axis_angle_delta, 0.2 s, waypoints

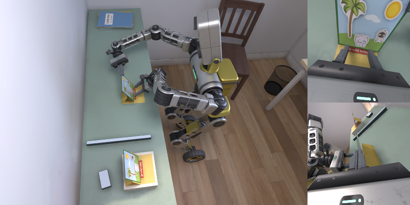R 538 -135 128, -12 97 -23, 86 -2 -52, 0. L 452 -58 45, 71 -1 -71, -1 -100 0, 56. Base. Camera 506 768 1142, -12 -54 -83, -99 13 6

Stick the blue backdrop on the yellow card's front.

right position: 0.3 0.0 -0.8; rotation: -0.21 0.84 0.49 0.5; gripper: 0.0
left position: 1.1 -0.3 -1.8; rotation: -0.75 -0.40 -0.52 0.1
base: 0.0 0.0 0.0
